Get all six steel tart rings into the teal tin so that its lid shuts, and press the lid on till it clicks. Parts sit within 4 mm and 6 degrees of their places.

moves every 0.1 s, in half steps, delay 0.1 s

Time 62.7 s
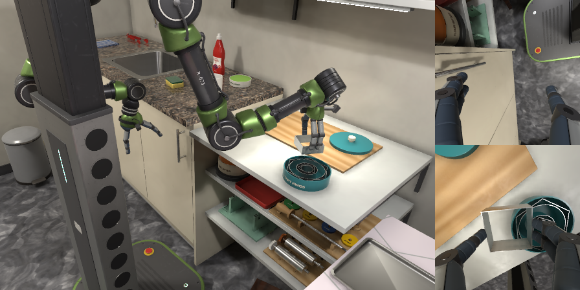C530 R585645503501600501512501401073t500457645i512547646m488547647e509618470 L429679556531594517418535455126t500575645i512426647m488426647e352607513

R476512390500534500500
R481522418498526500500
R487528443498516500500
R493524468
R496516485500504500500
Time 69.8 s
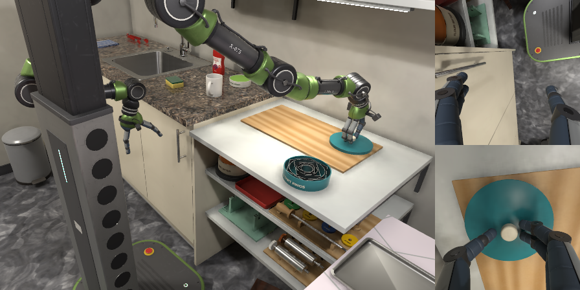C530 R638660539500600500424500435037t500473645i512527647m488527647e547585493 L429679556531594517418535455126t500575645i512426647m488426647e352607513

Rt500505500i500495500m500494500
Rt500505500i500495500m500494500
Rt500505500i500495500m500494500
Rt500505500i500495500m500499500
Rt500499500i500495500
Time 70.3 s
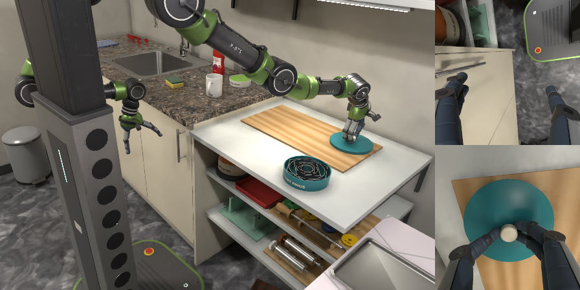C530 R638661539500600500424500435023t500480645i512520647m488520647e548585493 L429679556531594517418535455126t500575645i512426647m488426647e352607513

Rt500504498i500497499m500495498
Rt500512495i500491497m500488496
Rt500514495
R496490497t500515494i500490496m500489496
R496476497i500489496m500489496
R496460497t500515494m500488496
R498444500i500488496m500487496
R488438490
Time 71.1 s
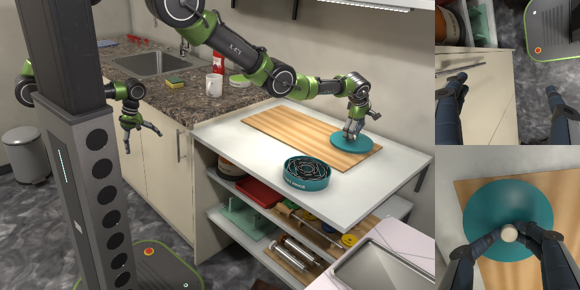C530 R638659539500600500424500435019t500482644i512518646m488518646e547586493 L429679556531594517418535455126t500575645i512426647m488426647e352607513

R470442473t500517493i500486495m500485495
R444454448t500519492i500485494m500484494
R420470424i500484494m500483494
R400482406
R390490396500498502500
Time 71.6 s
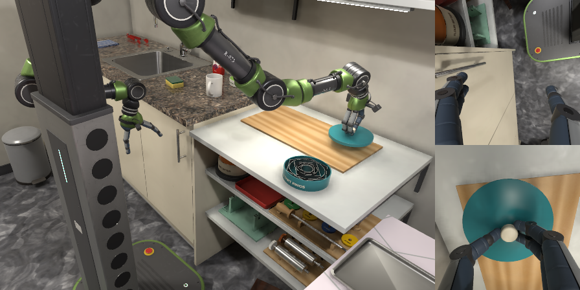C530 R632649533501600500424501435018t500483644i512518646m488518647e539597488 L429679556531594517418535455126t500575645i512426647m488426647e352607513

R384494391
R383498389
R381498389500498502500
R381500389
R383498389500498500500
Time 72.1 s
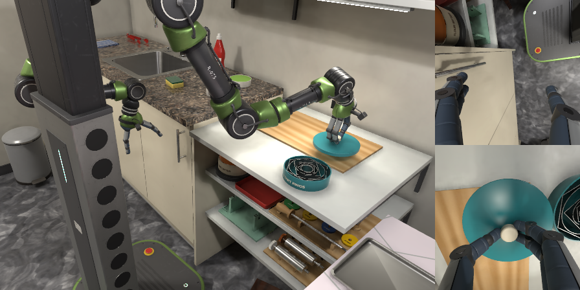C530 R612648513500600500424501435018t500483644i512518646m488518647e518614475 L429679556531594517418535455126t500575645i512426647m488426647e352607513

R383500389500496500500
R390500396
R400504406
R418508421
R435516440
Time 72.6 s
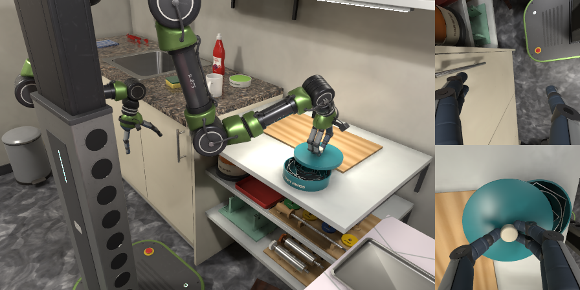C530 R590648493501600501425501433018t500483644i512518646m488518647e497622466 L429679556531594517418535455126t500575645i512426647m488426647e352607513

R456516458
hold
hold
hold
hold
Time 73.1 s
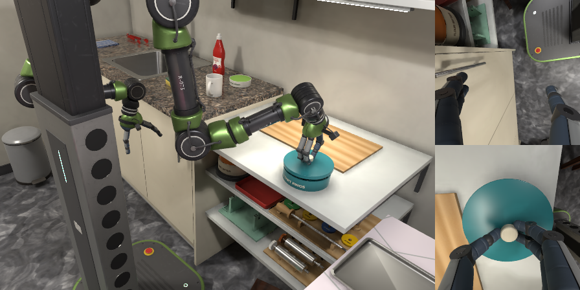C530 R582651485501600501426501433018t500483644i512518646m488518647e488623463 L429679556531594517418535455126t500575645i512426647m488426647e352607513

R498500500
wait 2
R498500500497500506500
R500502500496500510500
R500504500
R500508500
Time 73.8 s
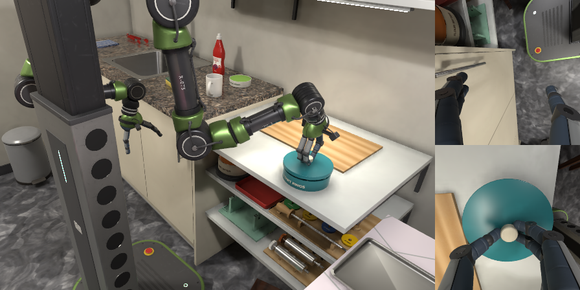C530 R582651485499600500426499433018t500483644i512518646m488518647e488623464 L429679556531594517418535455126t500575645i512426647m488426647e352607513

R500512500
R498516500
R498520500
R498522500
R498524500
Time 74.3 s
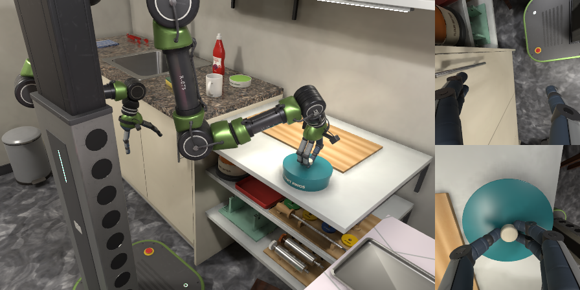C530 R582654485496600499426496433018t500483644i512518646m488518647e489623464 L429679556531594517418535455126t500575645i512426647m488426647e352607513

R500524500
R498526498
R498534498
R498538498
R498540500
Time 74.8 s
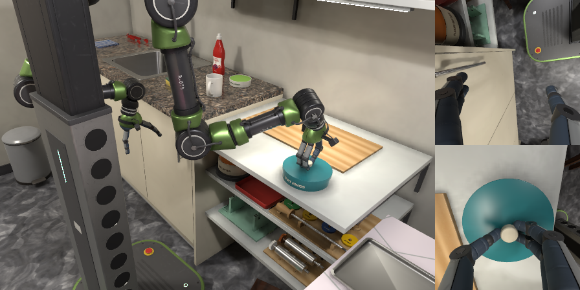C530 R582656485497600499426497433018t500483644i512518646m488518646e489623464 L429679556531594517418535455126t500575645i512426647m488426647e352607513

hold
hold
R498530498
R498520498
R498510498
R498502498
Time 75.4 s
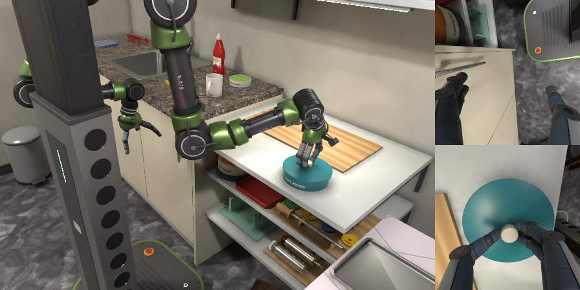C530 R582656485497600499426497433018t500483644i512519646m488518646e489623464 L428680556531593517418536455126t500575645i512426647m488426647e352607513

R498496498
R498490498
hold
R498490500
R498492500
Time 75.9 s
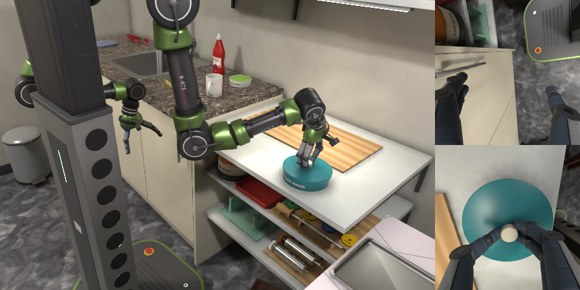C530 R582656485496600499426496433018t500483644i512518646m488518647e489623464 L429679556531594517418535455126t500575645i512426647m488426647e352607513

hold
Rt500520491i500485494
hold
R498494500t500515494i500489496m500488495
R498498500t500505499i500496499m500496499
R498502500t500499500i500501500m500501500
Rt500498500i500502500m500502500
R498504500t500497500i500503500m500503500
Rt500496500i500504500m500504500
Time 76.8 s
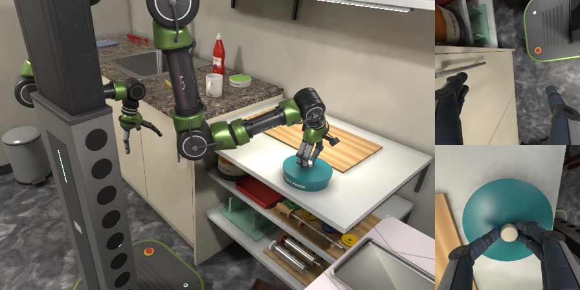C530 R582656485496600499426497433022t500481645i512520647m488520647e489623464 L429679556531594517418535455126t500575645i512426647m488426647e352607513

R498500500t500487500i500512499m500513499
R498490500t500477501i500518500m500519500
R498478500t500474500
R498454500t500480500m500510500
R500430500t500496500
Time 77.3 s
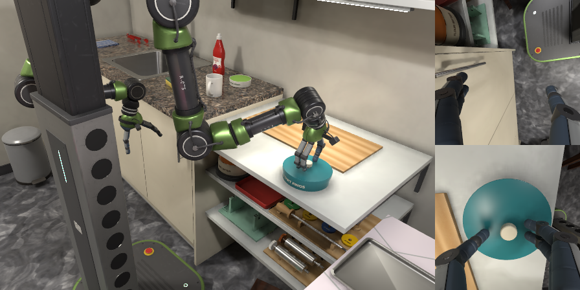C530 R582655485496600499426496433058t500461645i512536647m488536647e489623464 L429679556531594517418535455126t500575645i512426647m488426647e352607513

R498408500t500504501
R498398500
R498400500t500504500
R498412500
R498432500
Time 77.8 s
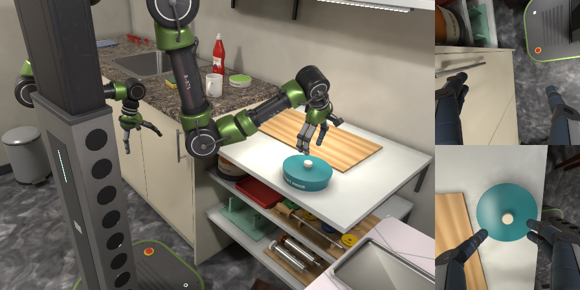C530 R582640485496600499426497433065t500458646i512539647m488540647e495622464 L429679556531594517418535455126t500575645i512426647m488426647e352607513

R498452500
hold
hold
hold
hold
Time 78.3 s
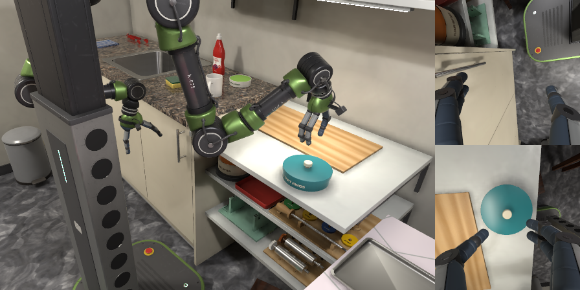C530 R582630485496600499426496433064t500459645i512539647m488540647e499621465 L429679556531594517418535455126t500575645i512426647m488426647e352607513

hold
hold
hold
hold
hold
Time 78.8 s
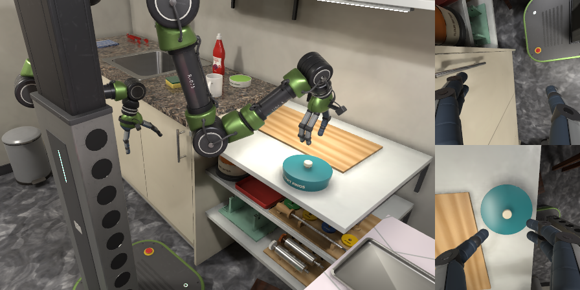C530 R582630485496600499426496433064t500459645i512539647m488540647e500621465 L429679556531594517418535455126t500575645i512426647m488426647e352607513

hold
hold
hold
hold
hold
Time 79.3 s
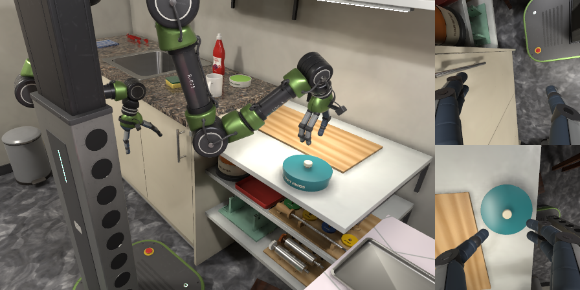C530 R582630485496600499426496433064t500459645i512539647m488540647e500621465 L429679556531594517418535455126t500575645i512426647m488426647e352607513

done
